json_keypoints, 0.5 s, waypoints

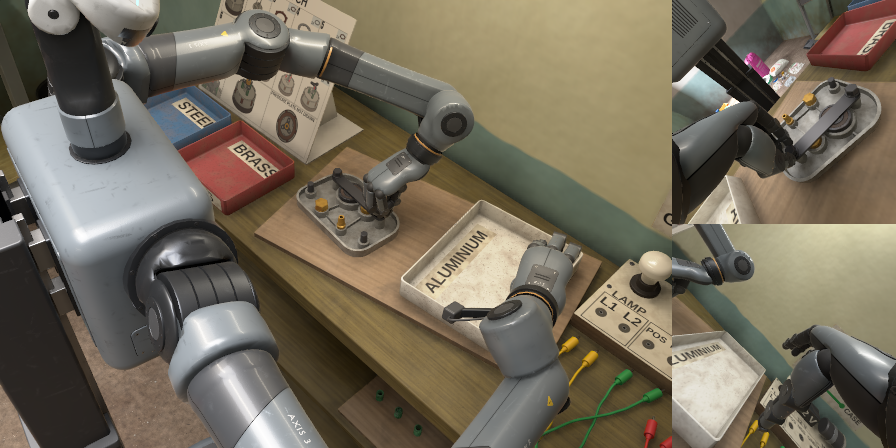R 540 -288 196, 49 19 -85, 73 45 52, 96, tips 17 -13 122, 29 106 123, 6 107 125, -18 107 121. L 518 56 72, 0 1 -100, 99 -14 0, 3, tips 17 -34 124, 25 -61 126, 6 -45 121, -14 -43 56. Camera -61 -655 969, 39 58 -72, 84 -54 2
{"right": {"points": [481.6, -311.1, 297.8, 498.0, -314.3, 165.5, 582.5, -262.3, 225.6], "thumb": [16.9, -12.8, 121.9], "index": [29.1, 106.0, 123.5], "middle": [5.6, 107.0, 124.6], "ring": [-18.0, 106.8, 121.1]}, "left": {"points": [518.6, 54.7, 191.9, 529.4, 54.3, 71.8, 507.1, 57.6, 71.9], "thumb": [17.0, -33.9, 123.6], "index": [24.7, -60.9, 126.5], "middle": [5.6, -44.9, 121.4], "ring": [-13.6, -43.2, 55.9]}}

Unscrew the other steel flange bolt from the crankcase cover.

{"right": {"points": [481.7, -311.2, 297.8, 498.1, -314.5, 165.5, 582.6, -262.4, 225.6], "thumb": [16.8, -12.7, 121.9], "index": [29.1, 105.9, 123.5]}, "left": {"points": [521.4, 55.2, 191.8, 527.6, 63.7, 71.9, 515.2, 48.0, 71.8], "thumb": [19.5, -48.3, 119.1], "index": [23.7, -46.0, 121.4], "middle": [5.6, -44.5, 121.3], "ring": [-13.4, -42.7, 56.3]}}
